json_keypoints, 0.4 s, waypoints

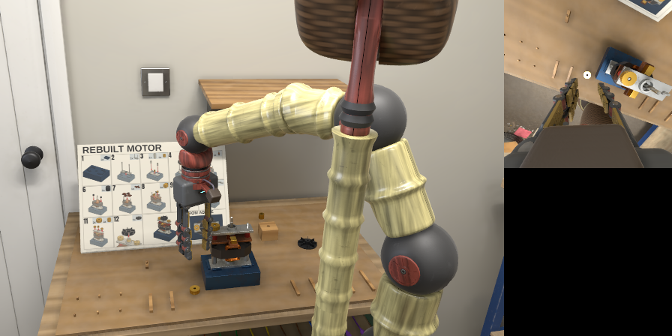R 491 205 148, 0 0 -100, 21 -98 0, 42. Base. Camera -439 520 766, 83 -40 -39, -42 -91 5
{"arm": {"points": [490.9, 205.2, 268.4, 484.8, 235.4, 148.3, 498.1, 174.4, 148.5]}, "base": [0.0, 0.0, 0.000]}

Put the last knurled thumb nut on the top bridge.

{"arm": {"points": [489.8, 206.5, 226.0, 467.2, 228.0, 106.0, 512.9, 185.3, 106.1]}, "base": [-0.1, 0.0, 0.000]}
